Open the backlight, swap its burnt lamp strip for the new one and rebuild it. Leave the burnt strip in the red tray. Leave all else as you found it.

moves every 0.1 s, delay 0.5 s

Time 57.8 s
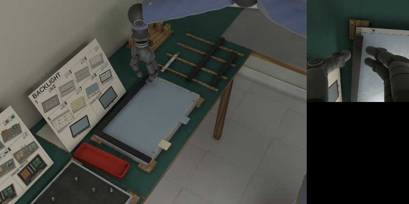C547 R494808570506600496584493447033t500472676i515527678m485527678e590683552

Rt500503500i500496500m500496500
Rt500504500
Ri500495500m500496500
Rt500504500i500495500m500495500
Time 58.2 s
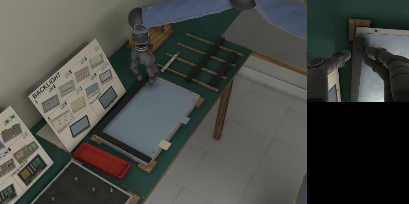C547 R494812570506600496584493447033t500472676i515527678m485527678e589686551

Rt500504500i500495500
Ri500495500m500496500
Rt500499500i500499500m500499500
Rt500511496i500491497m500491497
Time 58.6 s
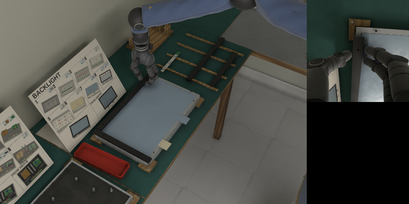C547 R494811570506600496584493447026t500475676i515524678m485524678e589686551

Rt500523490i500483493m500483493
Rt500531484i500476489m500477489
Rt500530485m500477490
Rm500477490
Ri500476490
hold
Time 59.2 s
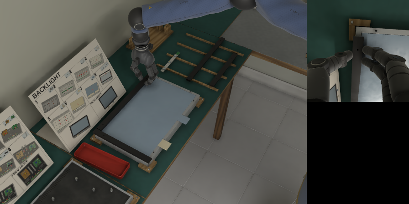C547 R494811570506600496584493447019t500478676i515519678m485519678e589685551

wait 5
R499498499
R498497500
R497497501
R497496501
R497496501
R497495501
R498494501
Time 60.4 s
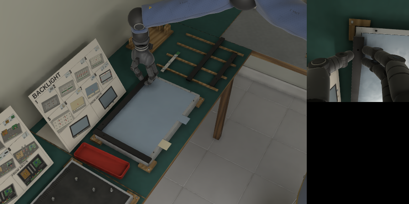C547 R494811570506600496584493447017t500479675i515519678m485519677e589686551

R498494500t500527487i500474489m500475490
R498494500
hold
hold
